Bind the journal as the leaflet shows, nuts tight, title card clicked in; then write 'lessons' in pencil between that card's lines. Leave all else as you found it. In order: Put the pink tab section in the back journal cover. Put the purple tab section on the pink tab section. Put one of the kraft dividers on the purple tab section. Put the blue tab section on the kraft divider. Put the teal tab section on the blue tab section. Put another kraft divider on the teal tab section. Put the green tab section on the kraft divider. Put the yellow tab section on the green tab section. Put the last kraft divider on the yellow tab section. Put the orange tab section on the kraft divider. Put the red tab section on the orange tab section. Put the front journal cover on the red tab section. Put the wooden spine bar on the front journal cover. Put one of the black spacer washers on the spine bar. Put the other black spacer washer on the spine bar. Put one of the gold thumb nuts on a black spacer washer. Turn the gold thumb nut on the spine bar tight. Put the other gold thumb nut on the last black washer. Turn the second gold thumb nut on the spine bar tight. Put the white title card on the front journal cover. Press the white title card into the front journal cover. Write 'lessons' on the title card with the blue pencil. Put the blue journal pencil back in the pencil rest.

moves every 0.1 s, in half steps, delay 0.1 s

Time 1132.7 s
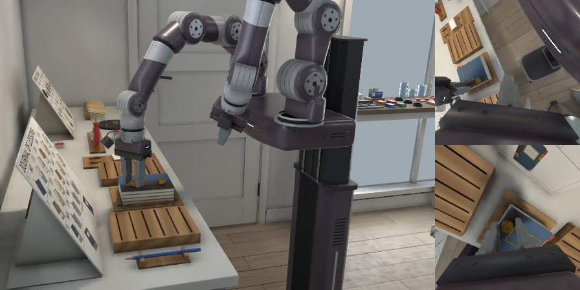C517 R445625564500600500413500550034e480516597 L507591565481585549589536473000e541477548

R502498500500488500500
R502498500500450500500
R502498502500412500500
R502498502500394500500
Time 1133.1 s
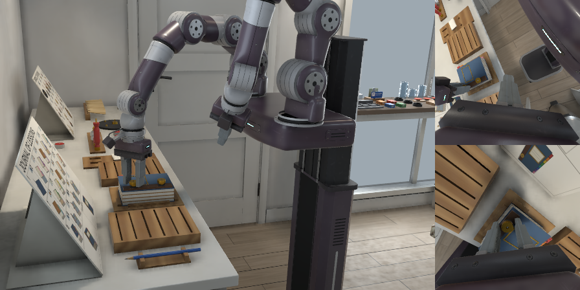C517 R445625564500600500406500535033e480516597 L507591565481585549589536473000e541477547

R500498502500390500500
R500498502500390500500
R502500502500392500500
R502500502500392500500
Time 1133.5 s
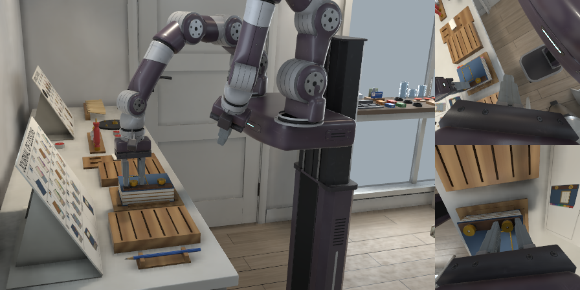C517 R445625564500600500410500457033e479516597 L507591565481585549589536473000e541477547

R502498502500390500500
R502498502500392502500
R502498502500392502500
R502498500500390500500
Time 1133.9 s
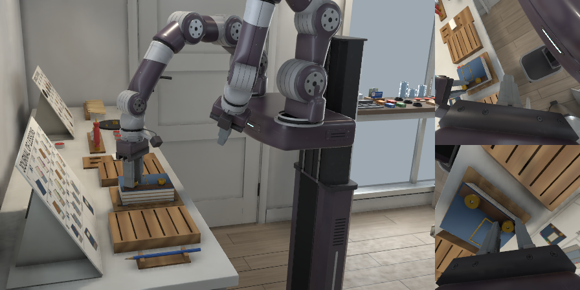C517 R445625564499600500469500405033e480516597 L507591565481585549589536473000e541477547

R502498500500392500500
R502498502500392500500
R502498502502392500500
R500498502502390502500
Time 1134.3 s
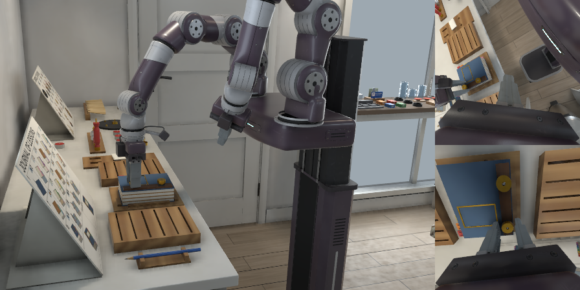C517 R445625564500600500548500412033e480516597 L507591565481585549589536473000e541477547

R500498502500390502500
R502498502500390500500
R502498502500392500500
R502498502500392500500
